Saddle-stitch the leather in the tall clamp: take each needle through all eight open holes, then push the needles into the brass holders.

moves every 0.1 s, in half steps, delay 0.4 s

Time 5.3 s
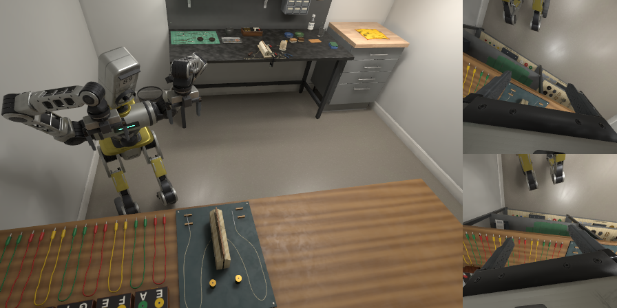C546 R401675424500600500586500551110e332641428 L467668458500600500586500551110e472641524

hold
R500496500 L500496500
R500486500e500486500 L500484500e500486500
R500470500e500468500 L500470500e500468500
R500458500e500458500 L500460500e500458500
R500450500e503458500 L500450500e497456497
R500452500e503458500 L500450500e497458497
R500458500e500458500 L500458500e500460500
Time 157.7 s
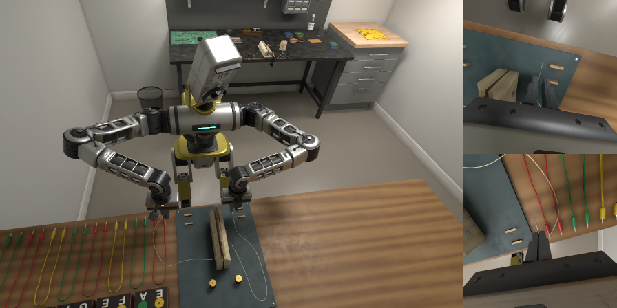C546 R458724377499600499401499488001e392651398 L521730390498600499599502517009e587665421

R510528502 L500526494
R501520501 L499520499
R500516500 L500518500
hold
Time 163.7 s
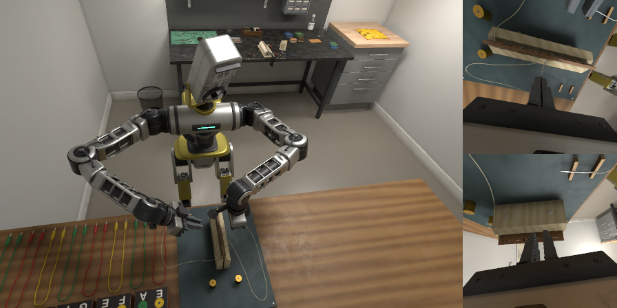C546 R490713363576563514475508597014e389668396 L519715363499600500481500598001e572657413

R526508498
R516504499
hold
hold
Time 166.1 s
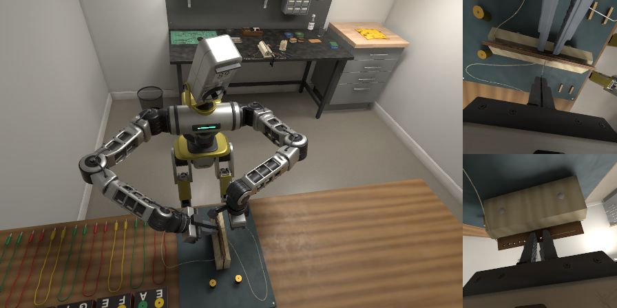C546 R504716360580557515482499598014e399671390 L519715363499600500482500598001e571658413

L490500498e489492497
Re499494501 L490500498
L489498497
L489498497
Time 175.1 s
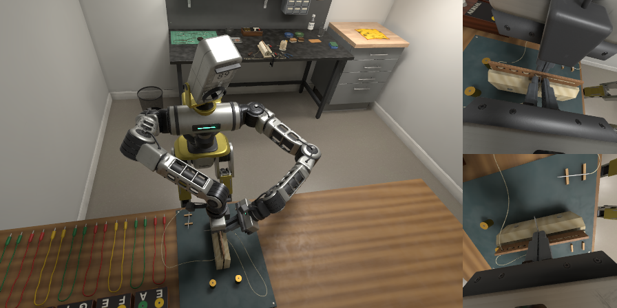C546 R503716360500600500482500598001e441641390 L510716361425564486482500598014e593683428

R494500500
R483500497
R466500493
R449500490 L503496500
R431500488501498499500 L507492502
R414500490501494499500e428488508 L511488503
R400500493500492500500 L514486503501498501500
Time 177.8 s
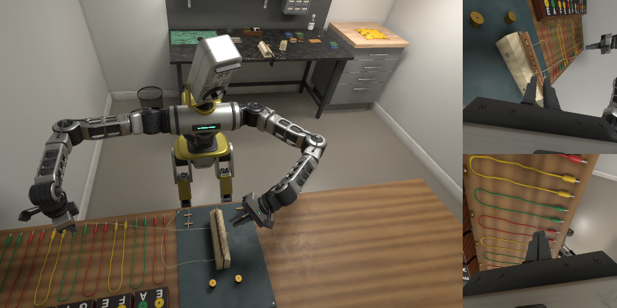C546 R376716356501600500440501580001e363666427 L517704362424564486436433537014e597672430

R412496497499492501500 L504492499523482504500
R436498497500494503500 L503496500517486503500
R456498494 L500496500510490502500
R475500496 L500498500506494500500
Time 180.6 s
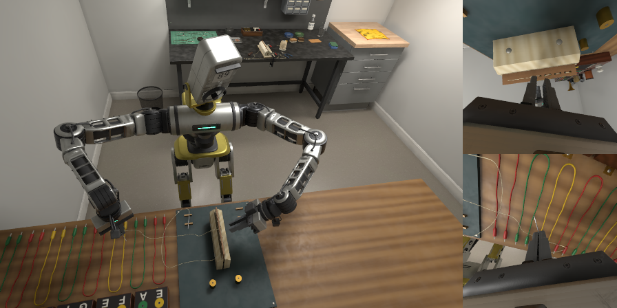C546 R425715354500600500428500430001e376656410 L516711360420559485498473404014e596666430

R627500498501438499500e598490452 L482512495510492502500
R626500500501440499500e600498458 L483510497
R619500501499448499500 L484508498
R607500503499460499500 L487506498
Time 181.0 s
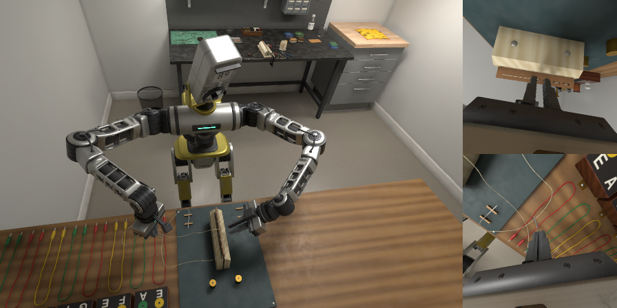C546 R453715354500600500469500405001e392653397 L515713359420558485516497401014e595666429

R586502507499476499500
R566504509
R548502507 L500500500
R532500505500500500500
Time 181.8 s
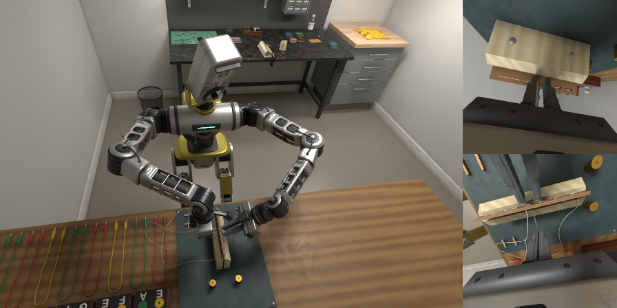C546 R494716355500600500518500402001e428653385 L511716358420558485519500402014e592666426

L500500500501500501500
hold
R503502500
R507502502
R510502502
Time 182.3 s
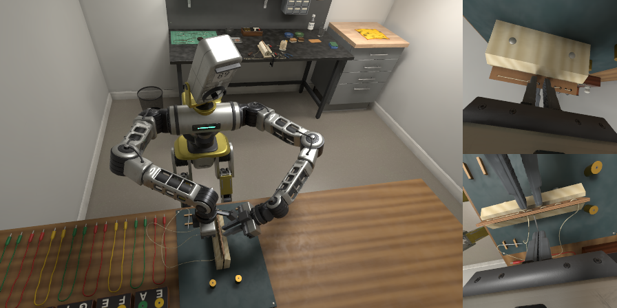C546 R495716356500600500518500402001e430653385 L511716358420558485519500402014e592666426

R510500502
R510500502
R510500502
R510500502
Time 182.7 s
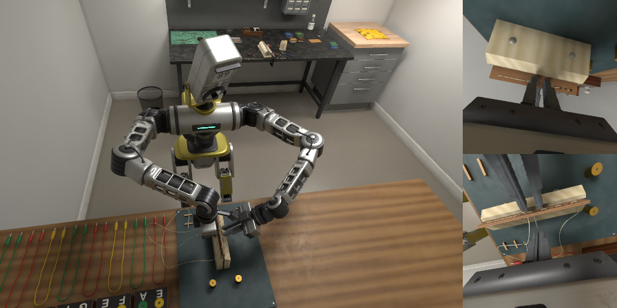C546 R496716356500600500518500402001e431653385 L511716358419557485519500402014e592666426

R510500502
R510500502
R510500502499500499500
R510500502
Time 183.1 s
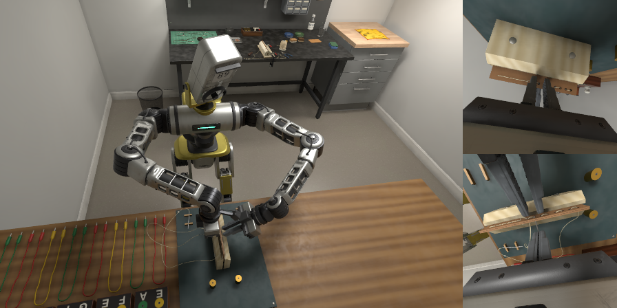C546 R499716356500600500518500402001e433653385 L511716358419557485519500402014e592666426

R511500503
R511500503
R510500502
R508500500
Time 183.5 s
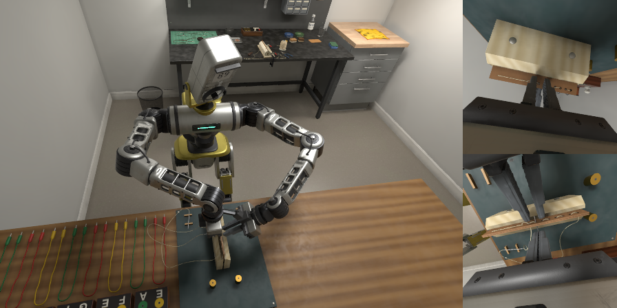C546 R501716356501600500518500402001e434653385 L511716358419557485519500402014e592666426

R507500502
R504500502
hold
hold
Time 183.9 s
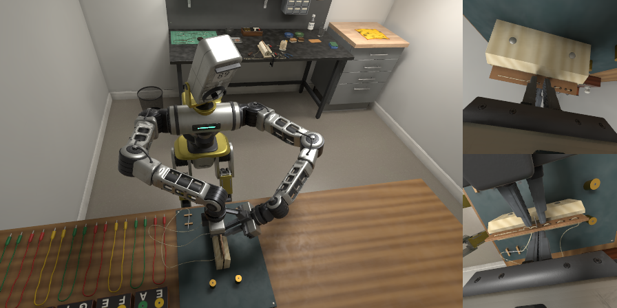C546 R503716357501600500518500402001e436653385 L511716358419557485519500402014e592666426

hold
hold
L500500500500500500486
hold
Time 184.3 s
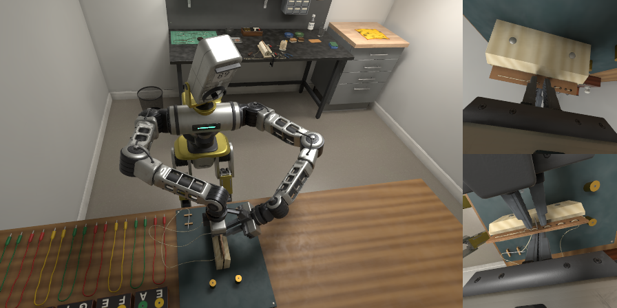C546 R504716357501600500518500402001e437654385 L511716358419557485519500402014e592666426

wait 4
R500500500500500500510
hold
hold
hold
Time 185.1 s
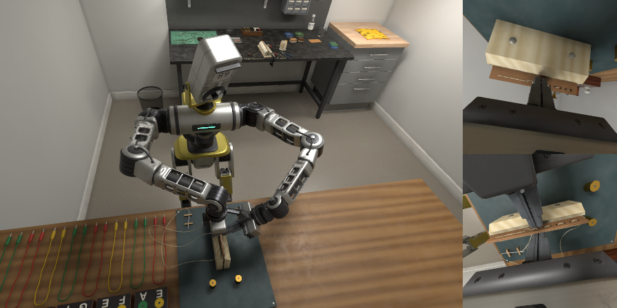C546 R504716357501600500518500402001e437654385 L511716358419557485519500402001e592666426

hold
hold
R500500500501500499500 L501500501
R500500500503500494500 L504500502
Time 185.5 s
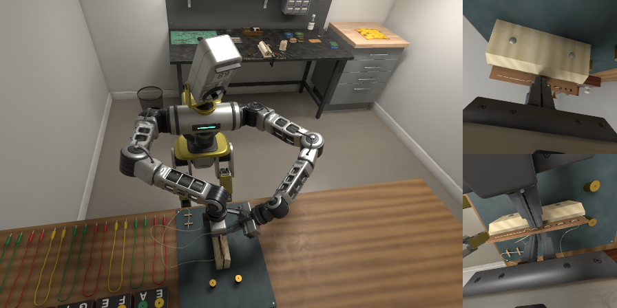C546 R504716357501600500518500402011e437654385 L511716358419557485519500402001e592666426

R500500500503500486500 L507500502
R500500500504500477500 L508500500
R500500500505500468500 L510500502
R500500500508500459500 L513500502
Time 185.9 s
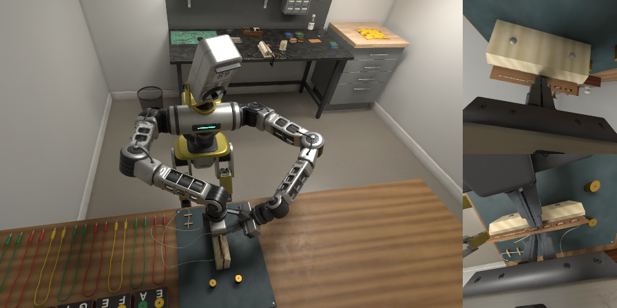C546 R504716357502600500518500402011e437654385 L511716359419557485519500402001e592666426

R500502500510500455500e425534502 L511500503
R501502501510500452500 L510500502
R501500501509500451500 L510500502
R500500500509500451500 L513500502
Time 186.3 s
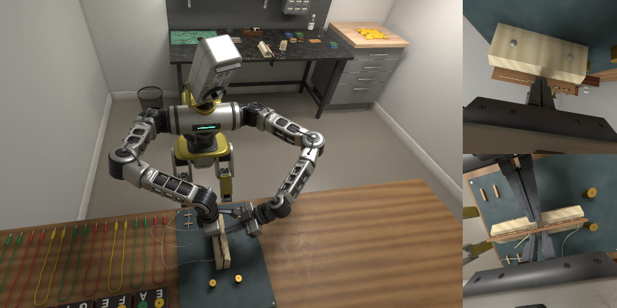C546 R504716357522598504518500402011e428657384 L513716359419557485519500402001e593666427

R503498500508500456500 L513500502
R503498500508500465500 L511500503
R501500499505500473500 L510500502
R500500500503500483500 L507502502
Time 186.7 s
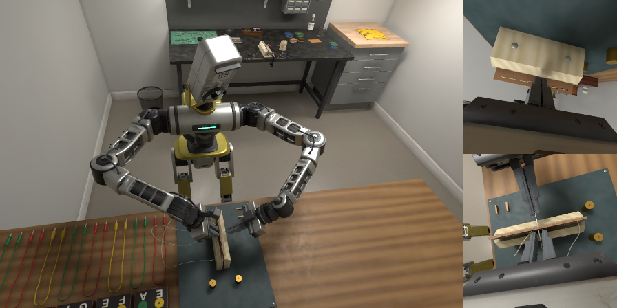C546 R504716357555583510518500402011e412666385 L515716359419557485519500402001e595667428

R501500501502500490500
L503500500
hold
L500500500
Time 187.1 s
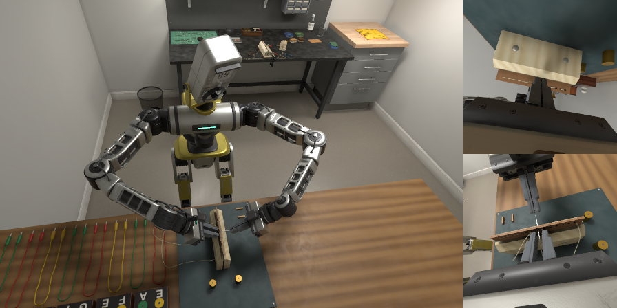C546 R504716357574566513518500402011e403677388 L518716360419557485519500402001e596667429

hold
hold
R500500500500500500489
hold
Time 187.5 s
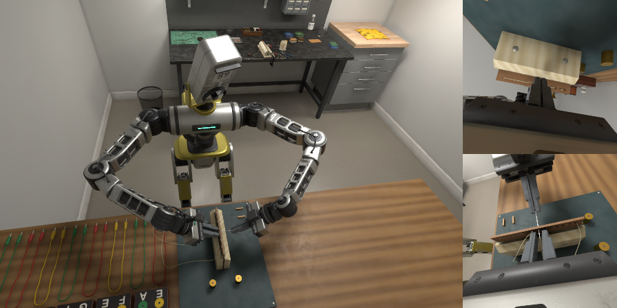C546 R504716357576564514518500402011e402679389 L518716360419557485518500402001e596667430

hold
hold
hold
hold
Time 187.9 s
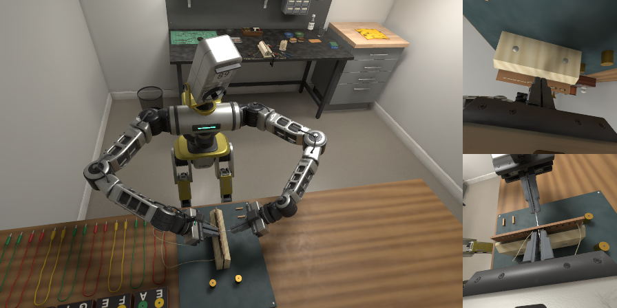C546 R504716357576564514518500402001e402678389 L518716360419557485519500402001e596667430

hold
L500500500500500500510
hold
hold
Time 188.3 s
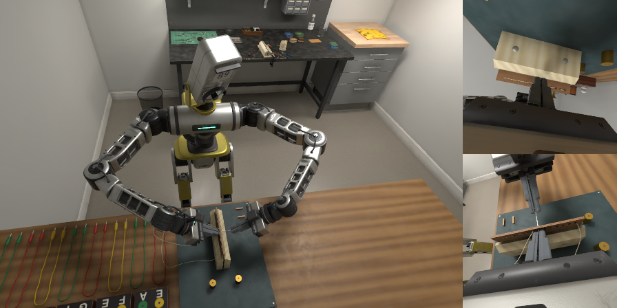C546 R504716357576564514518500402001e402678389 L518716360419557485519500402001e596667430

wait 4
L500500500500500494500
L497500500500500489500
L493500498503500480500
L490502498507500469500
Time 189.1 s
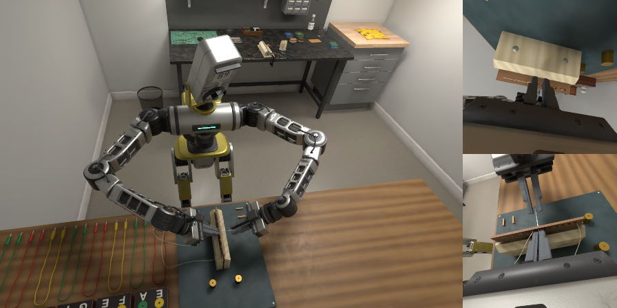C546 R504716357576564514518500402001e402679389 L518716360419557485519500402010e596667430

L490502498508500459500
L489500500510500452500
L489500497509500448500
L487500495510500447500
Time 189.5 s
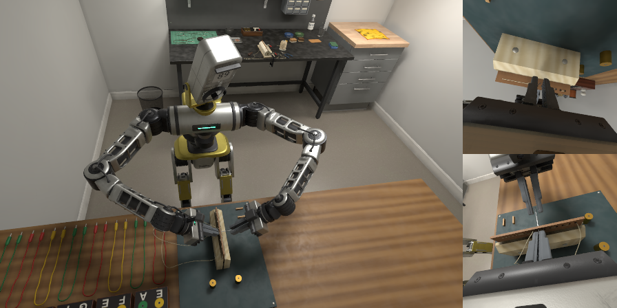C546 R504716357576564514518500402001e402679389 L517716360425564486519500402010e594663428

L486500497510500447500
L487500498510500449500
L490500498508500456500
L490500498505500465500
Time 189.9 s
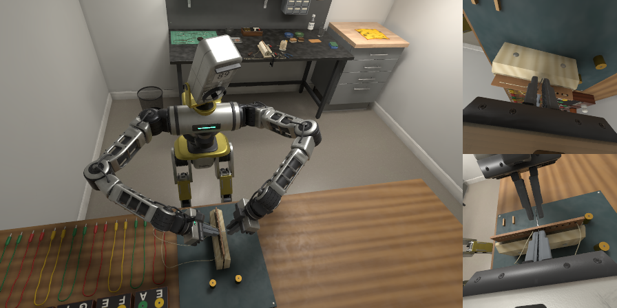C546 R504716357576564514518500402001e402679389 L515716359451587491518500402010e580647422

L493500498505500476500e454500489
L494500500503500486500
hold
L500500500500500497500
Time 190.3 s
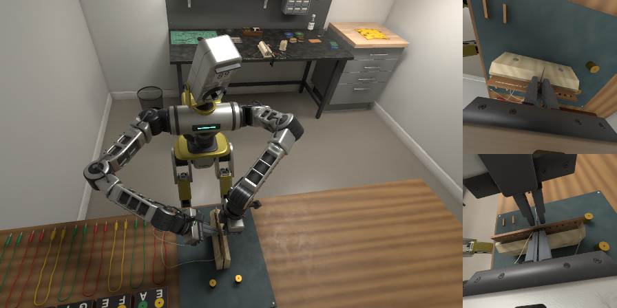C546 R504716357576564514518500402001e402678389 L512716359487599498518500402010e559639416

hold
hold
L500500500500500500489
hold
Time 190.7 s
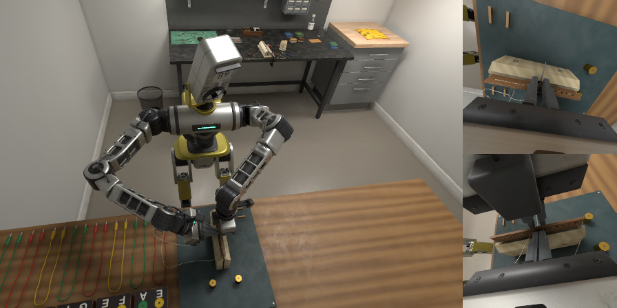C546 R504716357576564514518500402001e402678389 L511716359499600500518500402010e552638414

hold
hold
hold
hold
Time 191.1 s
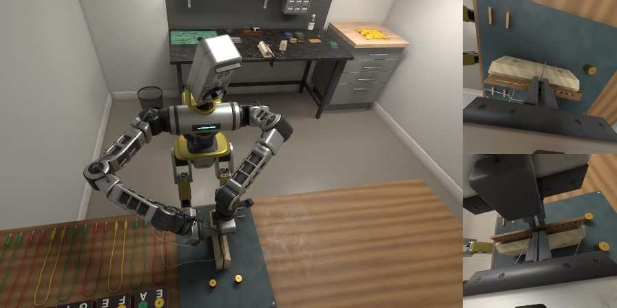C546 R504716357576564514518500402001e402678389 L511716359500600500519500402001e552638414

R499500499500500500513
hold
R500500500
hold
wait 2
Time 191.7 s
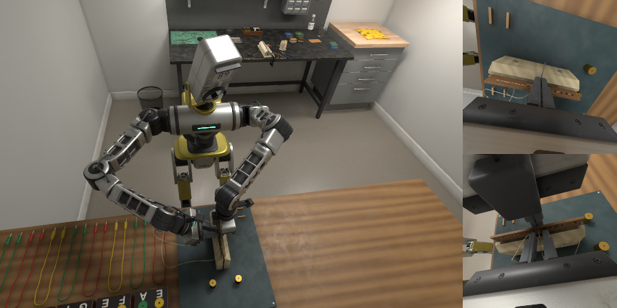C546 R504716357576564514518500402014e402678389 L511716359500600500519500402001e551638414

L506500500
L517500503
R500498500 L534500507
R497496500 L552500512e551500513
R492492500 L569500515501502501500e572508518
R487488498 L583502521501504501500e577506526
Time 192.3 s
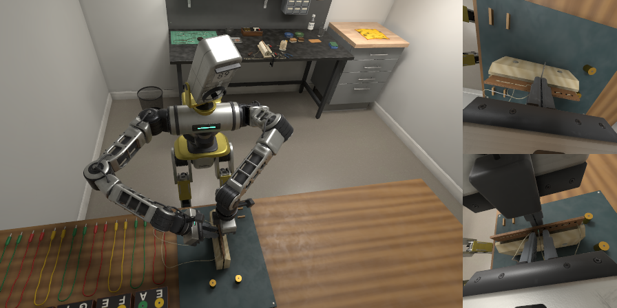C546 R504716357576564514518500402014e402678389 L513716359500600500519500402001e553638414

R486484497503502500500 L594500530500508500500e589508537
R487484498507506502500 L606498537499512499500e598510548
R490486498514510503500 L613500542500514500500e600520557
R492490497521516505500 L615500543500516500500e593526564
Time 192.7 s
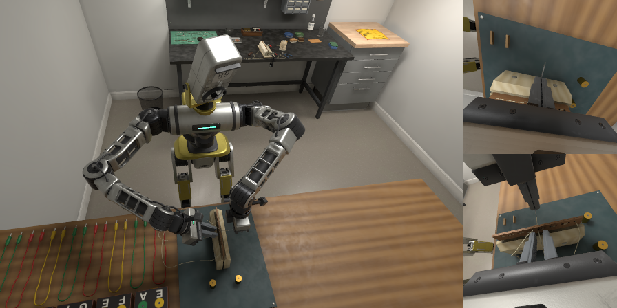C546 R503715357576564514518500402014e401678389 L525716361499600500518500402001e562638417

R496490496527522505500 L616502545501516499500e583526568
R497490497530526505500 L616500545501514499500e577534570
R496490498530526505500 L615500543500514500500
R496490498531526507500 L615502543500514500500
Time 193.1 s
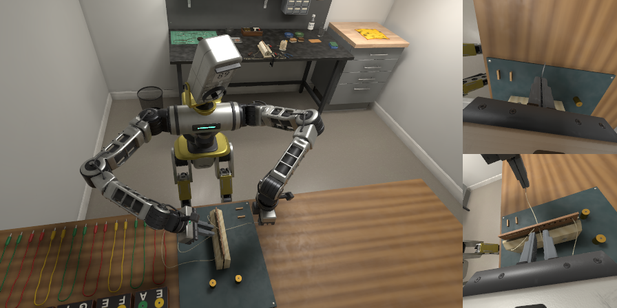C546 R500711357575564514512508401014e400676390 L548716370499600500508500400001e583641427

R496490498531526507500 L615500543501514499500e549538572
R496490498531526507500 L616500545501514499500
R496490498531526507500 L616500545501514499500
R496490498530526505500 L615500543500516500500
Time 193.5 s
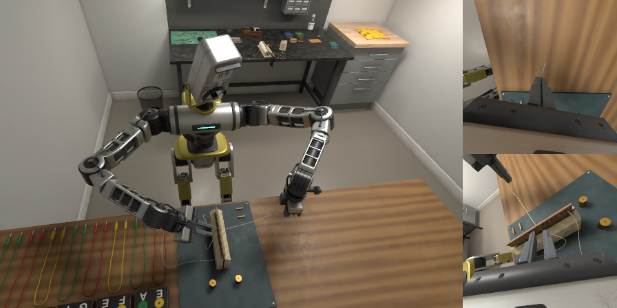C546 R499709356576564514492530405014e399674390 L574716379499600499497499400001e601648443

R494492497530526505500 L615500543500516500500
R496490496531526507500 L615500543501516499500
R497488497531526507500e503478500 L615500543500514497500
R496490498531526507500 L615500543499514499500
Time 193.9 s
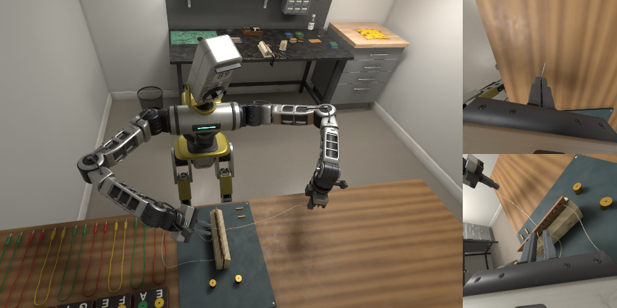C546 R498707356575564514472550418014e399671390 L600716389499600500486500401001e610656459

R496490498531528507500 L615500543500516500500
R494490497531528507500 L615500543501516499500e501502501
R494490497530526505500 L613500542500516497500e500498492
R497490497530524505500 L611498539499514499500e499502476
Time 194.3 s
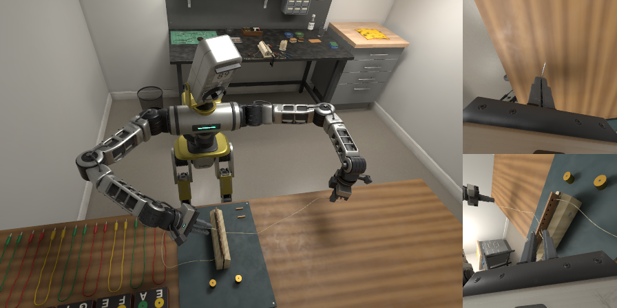C546 R498705355575564514455566439014e398668390 L625716399499600500475500403001e613661469

R497492497527522505500 L597500533500512500500
R499492499523518504500 L577502526501508499500
R497496500516514502500 L556498519500506497500
R497498500510510502500 L538498511
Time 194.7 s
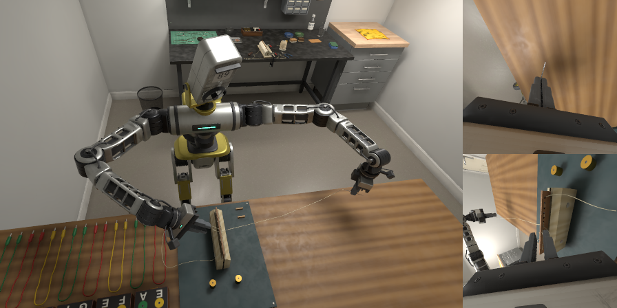C546 R496702354575564514442575467014e398664391 L651716409499600500464500407001e614663471

L521500505
R500498500501500501500
L504500502
R500498500500500500500
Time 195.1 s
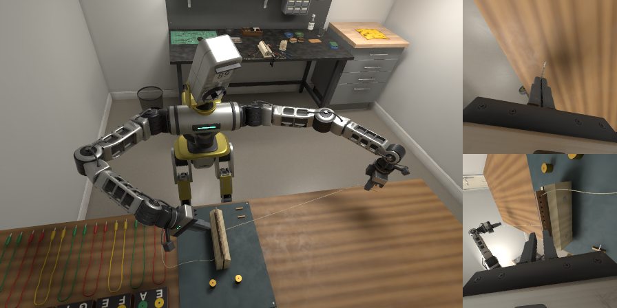C546 R496701354575564514437577486014e398662391 L666716414499600500459500409001e612663462

R500500500
hold
R503502500503502500500 L496502498501502499500
R503502500506504500500 L486502494501508499500
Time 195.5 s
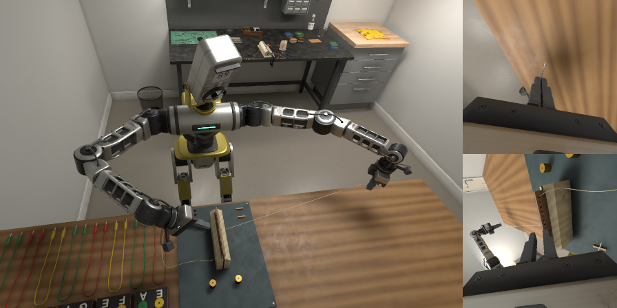C546 R496701354575565514437576488014e398662391 L668716415499600500458500409001e612664459

R501504499511510500500 L468500486500518500500
R501506499520516503500 L443500477500530500500
R503510500528522504500 L419500466500542500500
R503512500534528504500 L399498457500554500500
R503514500537530504500 L388498454500560500500
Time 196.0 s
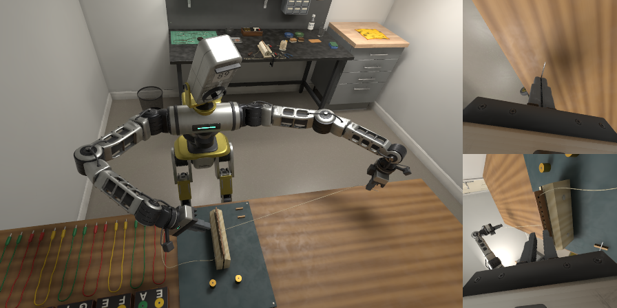C546 R496701354575564514437577491014e398662391 L667716414500600501456500410001e612664461

R504514499537530504500 L384498453499562501500
R506514500538530505500 L383500451500564503500e496486490
R504514499538530505500 L381500450501564501500
R503514497538530505500 L380498451500562500500
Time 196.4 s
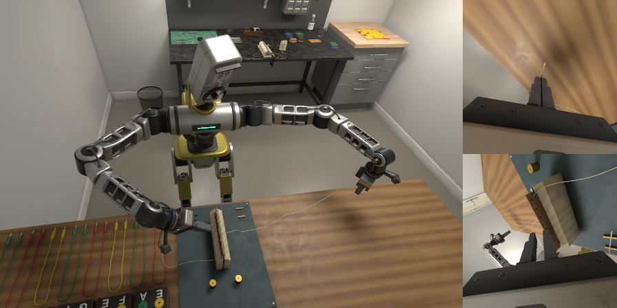C546 R497703354576563514435574517014e399662391 L650716407500600501431501428001e614664469

R503512500538530505500 L380500451499562501500
R504512499538530505500 L383500451500564503500
R504514499539530504500 L383500451501564501500
R504514499539530504500 L383500451500562500500e475480436
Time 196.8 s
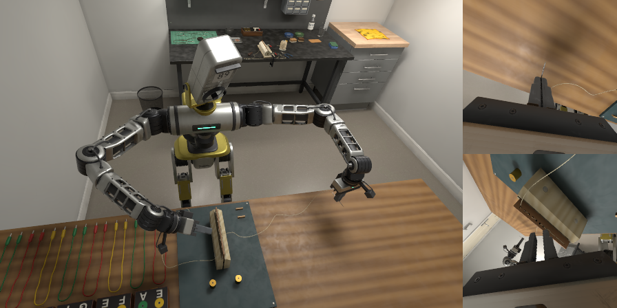C546 R498706354578561515441562551014e400662391 L624716397501600501405501468001e613662468

R504514499538528505500 L383500451499562501500e468476431
R504512499538528505500 L384498453500562503500
R503514500538528505500 L384500453501562501500
R506512500532524502500 L383500451500562500500
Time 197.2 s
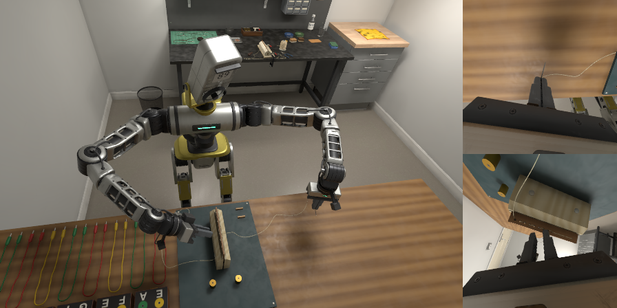C546 R499709354579560515454540579014e401661390 L598716386501600501401501517001e610659457

R513512502524518502500 L383498451499562501500
R517512503516510502500 L384498453499562501500e433494426
R520512503 L384500453500562500500e424496428
R516510502 L388500454500558500500e420498435
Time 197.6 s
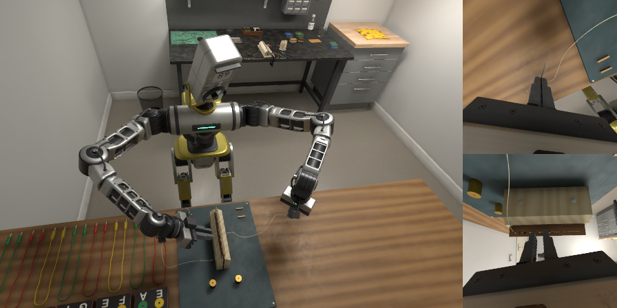C546 R499712353580558515473513595014e402661390 L572715376501600501420500561001e602655441

R513506502500500500500 L398502461499546501500e425502447
R508504503 L413502472499530501500e436508458
R504502502 L428502479499514501500e446506469
L447502487500504500500
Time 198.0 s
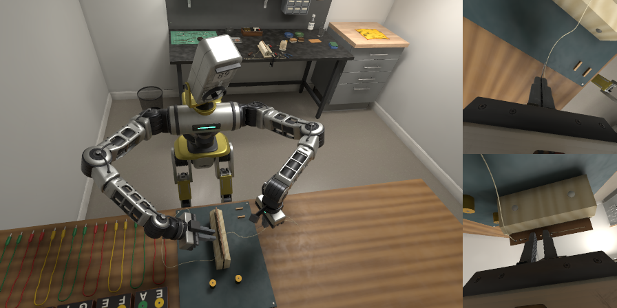C546 R503715354581557515481500598014e405662388 L546715365501600500458500591001e586654424

L462502492
L476500495
L490500498499500501500
hold
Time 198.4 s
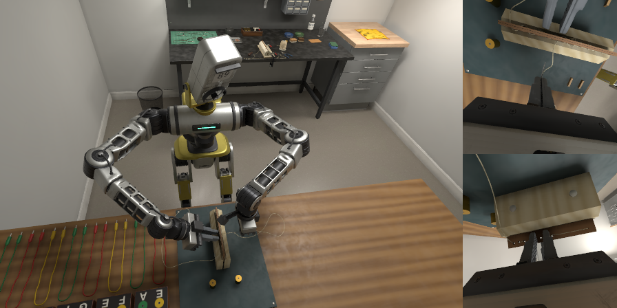C546 R505716354580557515482500598014e406662388 L526716358500600500481500598001e571654414

hold
L500500500
hold
L497500500
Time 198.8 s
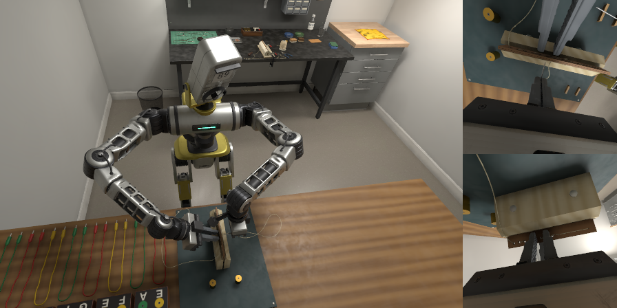C546 R505716354580557515481500598014e406662388 L520716357500600500482500598001e567655412

L494500500
L493500498
L490500498
L490500498
L490500498
